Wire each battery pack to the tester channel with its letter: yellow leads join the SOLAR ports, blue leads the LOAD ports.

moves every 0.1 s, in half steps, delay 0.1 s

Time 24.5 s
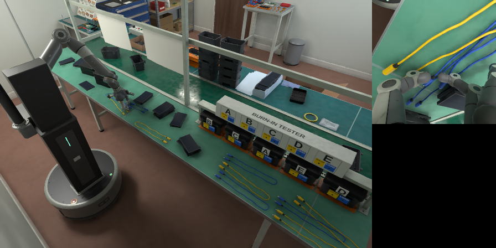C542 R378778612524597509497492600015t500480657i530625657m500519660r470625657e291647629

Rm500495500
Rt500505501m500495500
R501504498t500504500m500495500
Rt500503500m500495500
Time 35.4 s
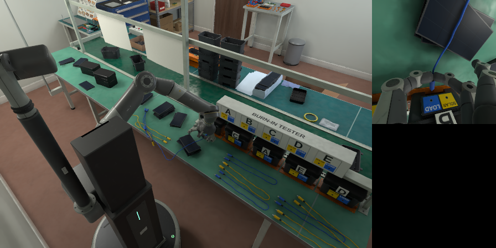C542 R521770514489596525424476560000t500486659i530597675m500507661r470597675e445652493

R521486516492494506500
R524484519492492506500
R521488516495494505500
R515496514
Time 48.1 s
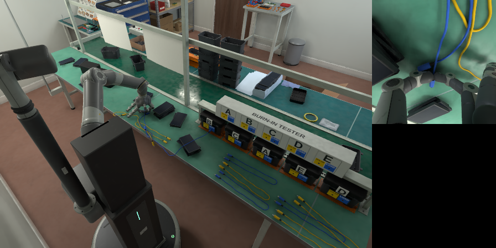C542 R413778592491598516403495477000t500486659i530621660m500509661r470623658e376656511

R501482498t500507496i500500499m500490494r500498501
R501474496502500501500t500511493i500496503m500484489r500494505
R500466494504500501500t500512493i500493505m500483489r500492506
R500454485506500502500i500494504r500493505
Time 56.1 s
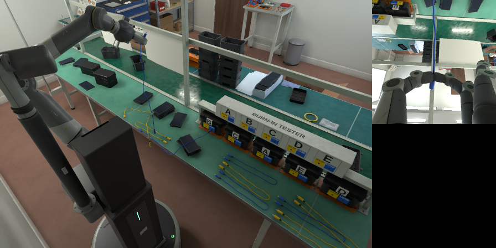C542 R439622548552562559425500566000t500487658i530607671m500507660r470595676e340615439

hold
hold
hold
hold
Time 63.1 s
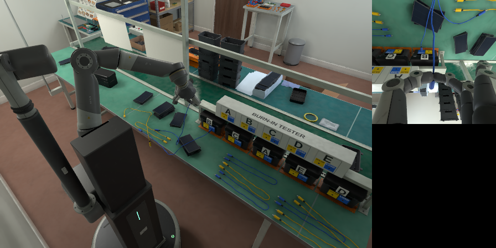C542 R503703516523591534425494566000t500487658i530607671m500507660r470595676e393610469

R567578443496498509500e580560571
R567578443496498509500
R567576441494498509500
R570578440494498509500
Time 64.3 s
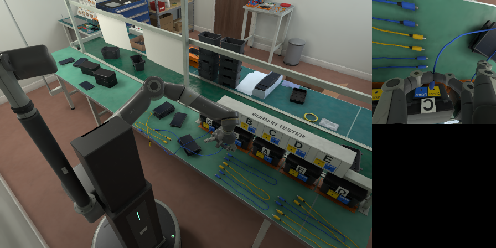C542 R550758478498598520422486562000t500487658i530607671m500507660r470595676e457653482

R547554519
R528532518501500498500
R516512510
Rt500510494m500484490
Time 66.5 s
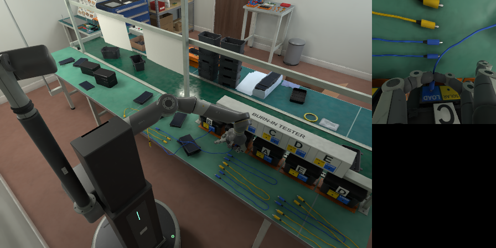C542 R564769488497598518422486561000t500487659i530607671m500507661r470595676e472673475

R507494506i500507495r500511494
R508492508i500507495m500494497r500512494
R509494515i500506495r500510494
R511496522t500505497i500505496m500493496r500507496
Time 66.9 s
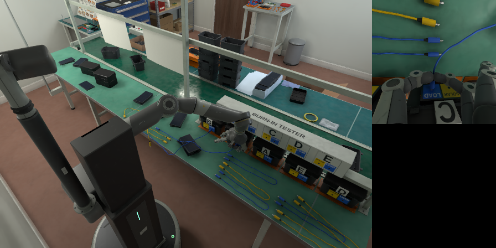C542 R565768489497598518422486561000t500486659i530614666m500508661r470607670e472674475

R511494522m500492496
R510494517i500504497m500491495r500501499
R508496517t500507496i500503498r500499501
Ri500501499m500490494r500498501
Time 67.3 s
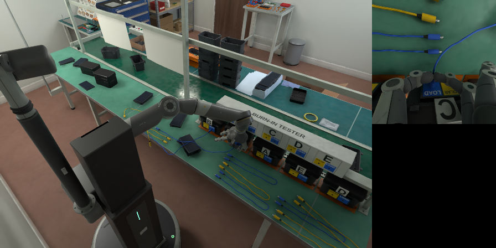C542 R567767490497598517422486561000t500486659i530615665m500508661r470611667e473676474

Rm500489494r500497502
hold
Rt500508495i500496502m500488493r500497502
Rt500509495i500495503m500487493r500497502
R505498514i500494504m500486492r500497502
R499498504t500510494i500492505m500485491r500497502
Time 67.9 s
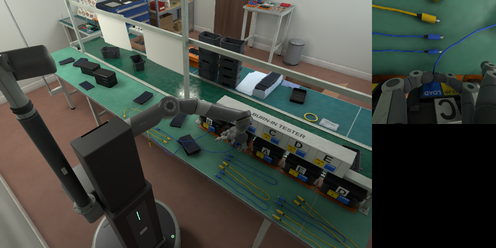C542 R567767490497598517422486561000t500486659i530612667m500508661r470607670e473676474

R496500499t500509494i500494503m500487492r500499500
R497500497t500503496i500504497m500496495r500507495
Rt500496498i500515490m500506498r500515490
Rt500493500i500518487m500511500r500517487
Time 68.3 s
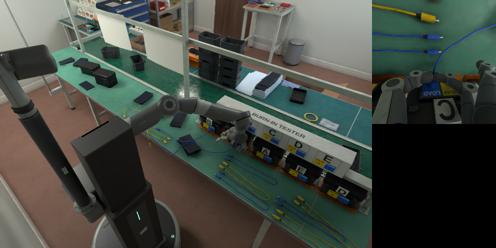C542 R566768490497598518422486561000t500486659i530606670m500508660r470606670e472674474

Rt500493500m500511501r500512490
Rt500496500i500506495m500507501
Rm500502500r500503497
Ri500501499r500503497
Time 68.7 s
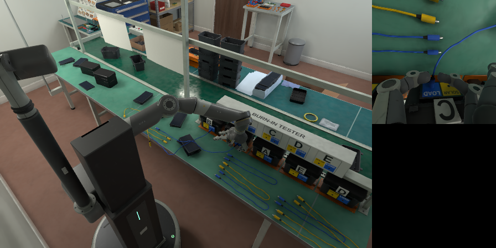C542 R566768490497598518422486561016t500480658i530624658m500519660r470619662e472674475

Rr500503497
Rr500506494
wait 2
R487496486
R474488472
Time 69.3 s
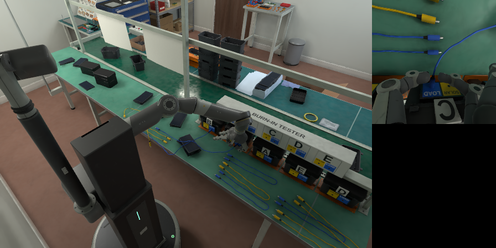C542 R566768490497598518422486561017t500479658i530625657m500519660r470619662e472674474

R461472461
R450460456500496500500
R425454472498482499500
R403454493497468497500
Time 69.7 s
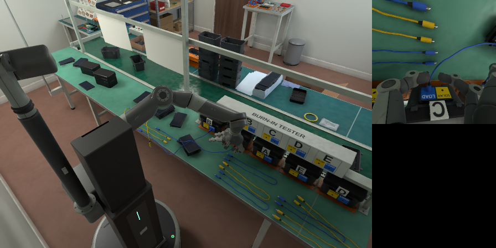C542 R556761481498598519420487559016t500479658i530625657m500519660r470619662e466663478

R393456513497460497500
R391458521497456497500
R391460523497454497500
R388462526497452497500
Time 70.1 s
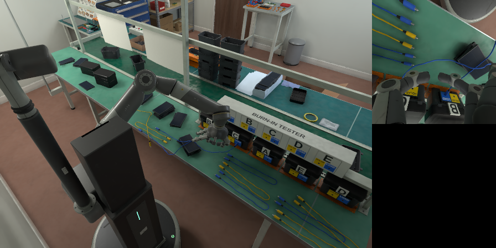C542 R532751483496599516406491532016t500479658i530625657m500519660r470619662e448647487

R389466527497448497500
R389472528497446497500
R390478531496442499500e406460510
R392484531496438499500e409466507
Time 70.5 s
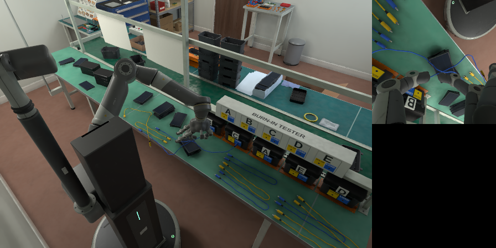C542 R508744489494599513400495493016t500479658i530625657m500519660r470619662e426634491

R396492532496436499500
R403498532495436497500
R409502530495436497500
R411506530497438497500
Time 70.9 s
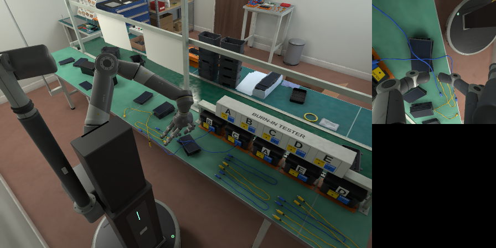C542 R485743496493600506416497446016t500479658i530625657m500519660r470619662e406627491

R413506531497438497500
R411506530497438495500
R411506530499438496500
R411506530499438496500
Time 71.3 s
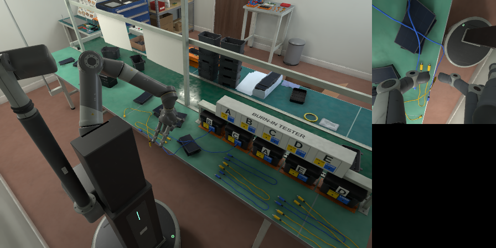C542 R465745503495600501451499413016t500479658i530625657m500519660r470619662e389622488

R412506528499438496500
R412508528499438496500
R416516527502438494500
R419524526502438494500
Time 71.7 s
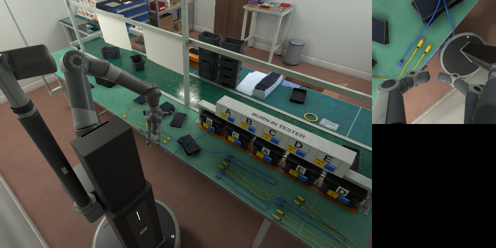C542 R446746509499600499498499400016t500479658i530625657m500519660r470619662e375618480

R424534523502440492500
R430544521504440493500
R442546518504448493500
R455540513504458493500
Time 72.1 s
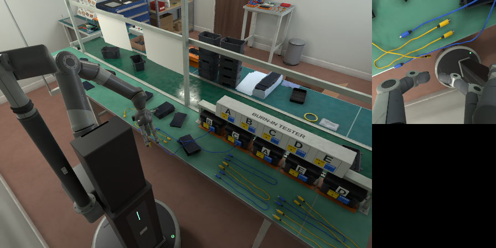C542 R429755514505600502544500410016t500479658i530625657m500519660r470619662e368616474

R469526506503472497500
R484514504502484499500
R495506503
hold
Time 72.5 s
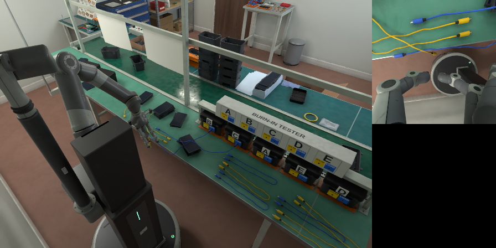C542 R424760516507600505560500420016t500479658i530625657m500519660r470619662e366616474

hold
hold
hold
R487510517498496501500
R475522539492492500500
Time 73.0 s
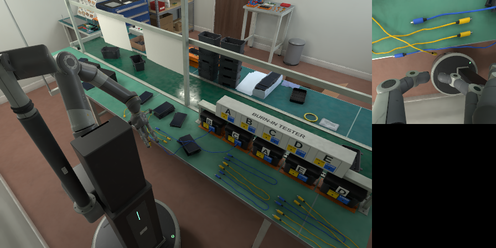C542 R423760516507600505560500420016t500479658i530625657m500519660r470619662e367616474

R461536560486490498500
R452544570485488500500
R459544560487488501500
R472542542491492502500
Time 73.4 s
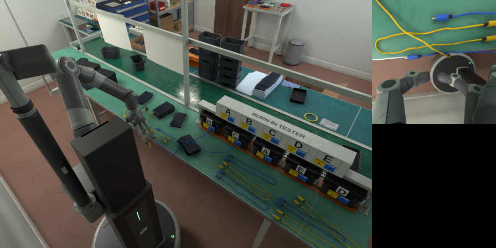C542 R414769529507600495567492426016t500479658i530625657m500519660r470619662e359627485

R486540521496496501500
R496538507
R504526507
R511512513
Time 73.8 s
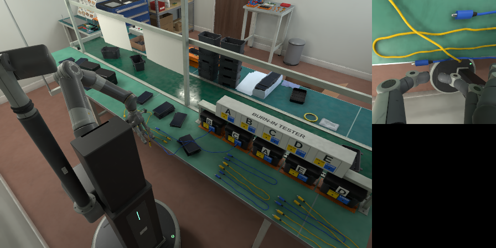C542 R412778533507599492569489428016t500479658i530625657m500519660r470619662e357637492

R515504514
R513500514
R511492513
R508482508
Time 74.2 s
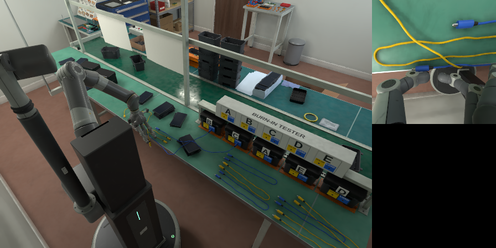C542 R415778537507599492569490428016t500479658i530625657m500519660r470619662e359639495

R501466502500504500500
R498456501500512500500
R502462509499530502500
R507470520499548504500
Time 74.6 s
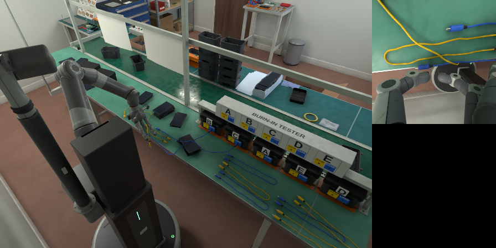C542 R415771538506599492563490423016t500479658i530625657m500519660r470619662e358636492

R509476527501560504500
R511474528501564504500
R511474528501564504500
R513474528501566504500
